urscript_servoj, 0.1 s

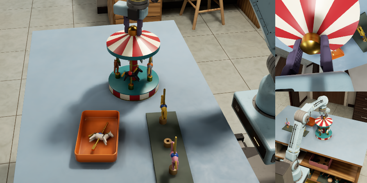R joints 10 23 2 76 -29 96 -94, 576 -83 1048, 0 1 -100, -83 56 0, 33. Torso joints 389. Camera 749 939 1622, -13 -77 -62, -99 17 0
servoj([0.1822, 0.4080, 0.0293, 1.3345, -0.5113, 1.6727, -1.6360])
rq_move(139)
set_torso([0.389])

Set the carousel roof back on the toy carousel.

servoj([0.1164, 0.4238, -0.0557, 1.3108, -0.4846, 1.6918, -1.2209])
rq_move(170)
